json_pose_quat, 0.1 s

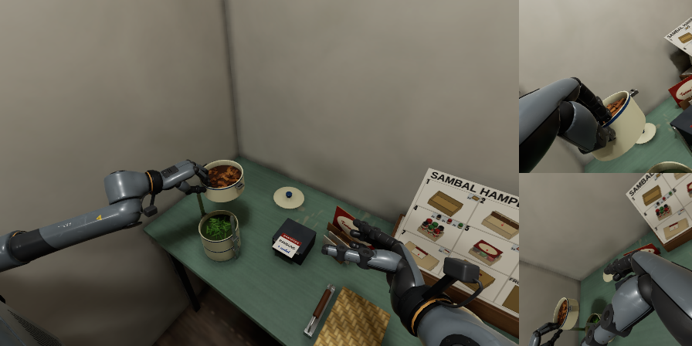R 472 -220 1248, 19 96 -19, 88 -25 -41, 96, tips 17 -13 122, 29 106 123, 6 107 125, -18 107 121. L 564 198 1113, 51 -24 -82, -78 28 -56, 0, tips 17 -36 123, 24 -54 125, 6 -52 124, -13 -56 121. Base. Camera 173 -228 1627, 65 39 -65, 50 -87 -3
{"right": {"position": [0.472, -0.220, 1.248], "rotation": [0.499, -0.687, -0.352, -0.395], "gripper": 0.096, "thumb": [0.017, -0.013, 0.122], "index": [0.029, 0.106, 0.123], "middle": [0.006, 0.107, 0.125], "ring": [-0.018, 0.107, 0.121]}, "left": {"position": [0.564, 0.198, 1.113], "rotation": [0.149, -0.543, 0.786, -0.256], "gripper": 0.000, "thumb": [0.017, -0.036, 0.123], "index": [0.024, -0.054, 0.125], "middle": [0.006, -0.052, 0.124], "ring": [-0.013, -0.056, 0.121]}, "base": [0.000, 0.000, 0.000]}

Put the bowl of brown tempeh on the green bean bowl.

{"right": {"position": [0.472, -0.219, 1.248], "rotation": [0.499, -0.687, -0.351, -0.395]}, "left": {"position": [0.529, 0.198, 1.114], "rotation": [0.150, -0.541, 0.786, -0.259], "thumb": [0.021, -0.067, 0.108], "index": [0.022, -0.031, 0.114], "middle": [0.006, -0.045, 0.120], "ring": [-0.013, -0.050, 0.119]}}
